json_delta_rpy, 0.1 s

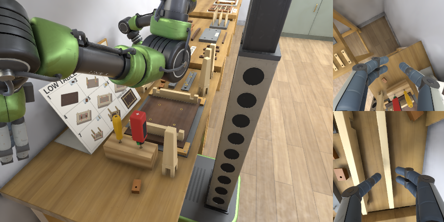R 482 -273 845, 8 0 -100, 100 -1 8, 31, tips 0 -25 146, 12 23 146, -12 23 146. L 298 626 1116, 16 20 -97, 85 -53 3, 24, tips 0 32 145, 12 -8 146, -12 -8 146. Base. Camera -54 781 1413, 26 -75 -61, -94 -33 0

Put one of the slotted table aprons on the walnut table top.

{"right": {"position": {"x": -0.6, "y": -0.8, "z": -5.4}, "grip": 0.24}, "left": {"grip": 0.18}}
